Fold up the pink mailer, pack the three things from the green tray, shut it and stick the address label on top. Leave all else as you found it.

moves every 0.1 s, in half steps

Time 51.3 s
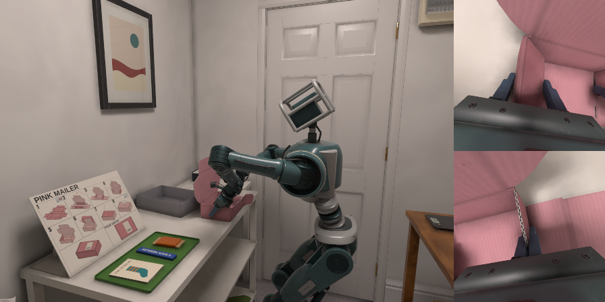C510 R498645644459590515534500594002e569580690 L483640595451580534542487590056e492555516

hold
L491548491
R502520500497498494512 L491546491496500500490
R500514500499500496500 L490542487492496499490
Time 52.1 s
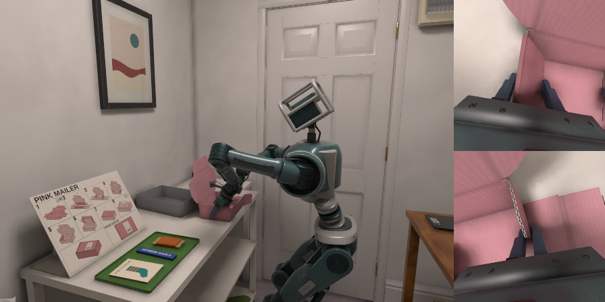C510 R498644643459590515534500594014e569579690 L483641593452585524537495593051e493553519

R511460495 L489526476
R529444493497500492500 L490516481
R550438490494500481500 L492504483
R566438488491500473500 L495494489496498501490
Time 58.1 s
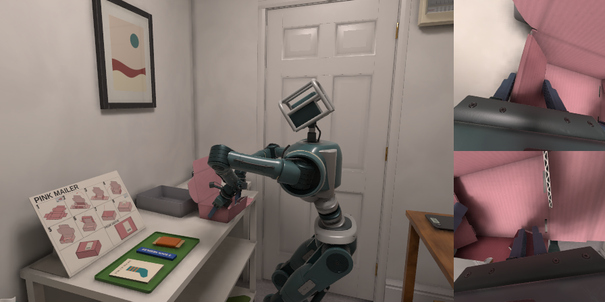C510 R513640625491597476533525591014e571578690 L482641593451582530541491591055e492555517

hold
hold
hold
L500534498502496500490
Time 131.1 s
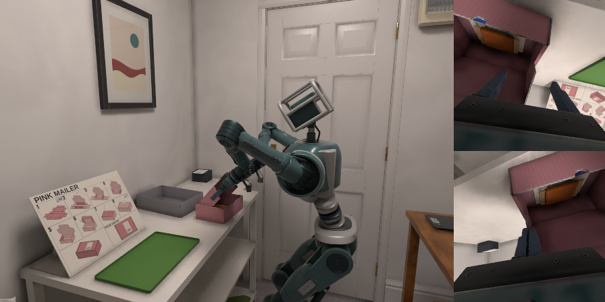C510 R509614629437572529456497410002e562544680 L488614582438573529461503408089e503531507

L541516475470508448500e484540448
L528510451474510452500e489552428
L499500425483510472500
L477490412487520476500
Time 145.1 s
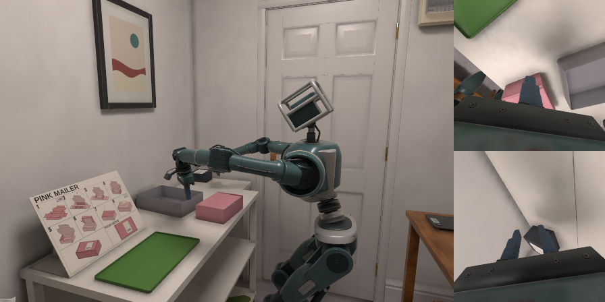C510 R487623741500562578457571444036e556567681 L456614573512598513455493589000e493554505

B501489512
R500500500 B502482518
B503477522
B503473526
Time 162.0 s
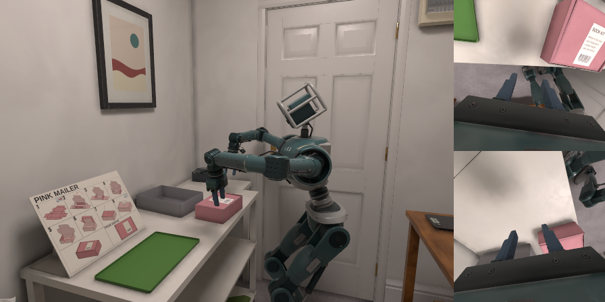C510 R503609670484598492581508442050e557557734 L492611556511597523542474587050e542558493

hold
hold
hold
hold
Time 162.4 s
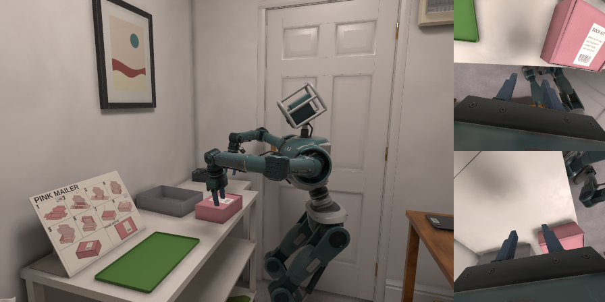C510 R503609670484598492581508442050e557557734 L492611556511597523542474587050e542558493

done
